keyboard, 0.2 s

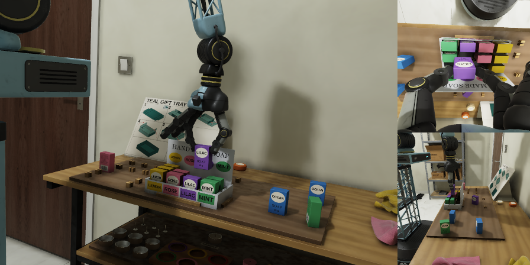R 32 196 1020, -3 100 2, -89 -3 45, 44, tips 0 -33 175, 30 125 156, 0 33 180, -30 123 159. Base. Camera 1155, 1 15 99, 100 -8 0

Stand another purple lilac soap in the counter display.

> a8 f5 w5 q1 x15
